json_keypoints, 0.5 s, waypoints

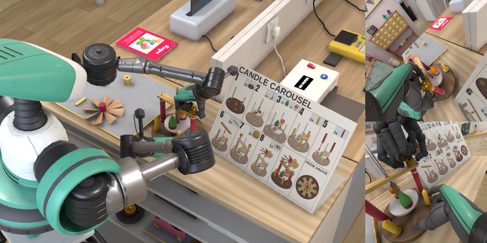R 489 58 30, 59 48 -65, 64 -77 2, 49, tips 23 4 125, 20 92 126, 6 44 72, -10 40 65, -21 39 59. L 546 36 140, 1 0 -100, 7 -100 0, 19, tips 16 -23 107, 17 -70 107, 6 -44 74, -10 -40 66, -21 -40 59. Base. Camera -289 -935 1277, 47 57 -68, 77 -64 -1
{"right": {"points": [418.7, 0.3, 107.5, 467.3, 84.5, 29.1, 511.7, 31.6, 30.2], "thumb": [22.6, 3.8, 124.8], "index": [19.7, 91.9, 125.8], "middle": [6.2, 43.6, 72.3], "ring": [-10.2, 40.4, 65.1], "little": [-21.5, 39.3, 58.7]}, "left": {"points": [545.0, 35.5, 259.7, 547.1, 16.4, 139.7, 544.1, 55.2, 139.7], "thumb": [16.3, -22.9, 106.8], "index": [16.9, -70.0, 107.3], "middle": [6.4, -43.7, 74.1], "ring": [-9.8, -40.4, 65.7], "little": [-21.1, -39.5, 59.0]}, "base": [0.0, 0.0, 0.000]}

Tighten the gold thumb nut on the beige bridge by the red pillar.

{"right": {"points": [421.1, -1.0, 99.2, 465.7, 84.2, 19.3, 511.5, 31.1, 19.0], "thumb": [15.3, 2.9, 124.6], "index": [14.8, 91.5, 125.6], "middle": [6.2, 43.7, 71.8], "ring": [-10.2, 40.4, 65.2], "little": [-21.1, 39.4, 58.9]}, "left": {"points": [547.0, 37.3, 258.5, 547.8, 23.5, 138.6, 547.0, 50.6, 138.5], "thumb": [17.3, -33.9, 106.8], "index": [17.9, -60.0, 108.3], "middle": [6.5, -43.7, 74.2], "ring": [-9.9, -40.3, 65.7], "little": [-21.0, -39.2, 57.5]}, "base": [0.4, 0.2, 0.000]}
